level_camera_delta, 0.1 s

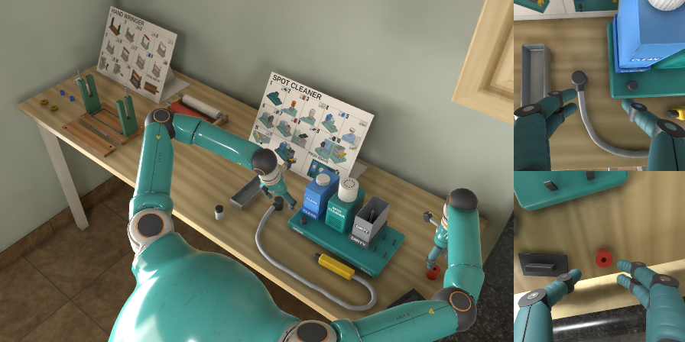R 517 1127 824, 0 100 -1, 76 1 65, 50, tips 0 -35 146, 12 33 146, -12 33 146. L 78 1109 1036, 24 93 27, 72 2 -70, 64, tips 0 41 145, 12 -40 146, -12 -40 147. Base. Camera 1219, 0 69 72, 100 0 0

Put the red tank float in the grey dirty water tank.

R500500500500500500501t500500500i500500500m500500500 L490518538501501499501t500500500i500500500m500500500 B500500500
